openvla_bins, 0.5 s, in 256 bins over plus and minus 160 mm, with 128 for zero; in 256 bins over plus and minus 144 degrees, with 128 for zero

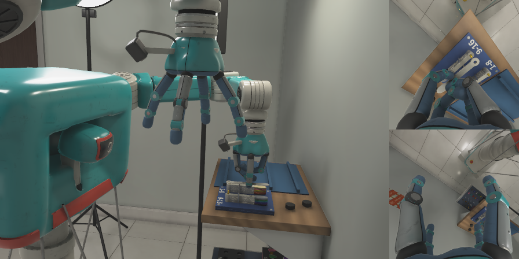R -2 -6 494, -4 98 21, 29 -19 94, 126, tips 0 -73 123, 72 0 123, 0 72 123, -72 0 123. L 133 129 815, -2 98 21, -99 -6 15, 0, tips 0 -11 107, 10 0 122, 0 16 78, -10 0 122. Base. Camera 355, 3 -98 -21

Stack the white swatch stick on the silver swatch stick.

128 128 128 128 128 128 255 128 128 128 128 128 128 128 128 128 128 128 128 127 147 131 128 128 128 0 128 128 128 128 128 128 128 128 128 128 128 128 128 128 128
